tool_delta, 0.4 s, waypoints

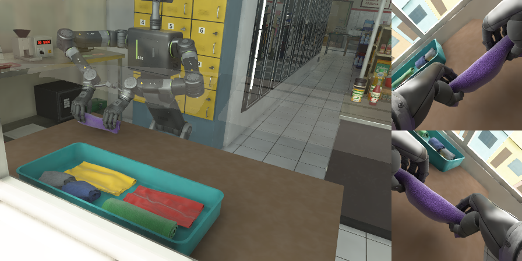R -501 590 1470, 5 99 -11, -26 -10 -96, 25, tips 15 25 124, 21 64 126, 4 66 125, -13 60 122, -28 61 109. L -362 590 1416, -11 99 -4, 52 9 85, 24, tips 16 -28 124, 21 -67 126, 4 -66 125, -12 -61 122, -28 -63 109. Base. Camera 1463, 3 38 92, 100 -9 0

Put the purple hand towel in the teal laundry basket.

R476562424487497505498t500501501i500499499m500501499r500500500l500501500 L516418429513499508499t500499500i500501500m500500500r500500500l500500500
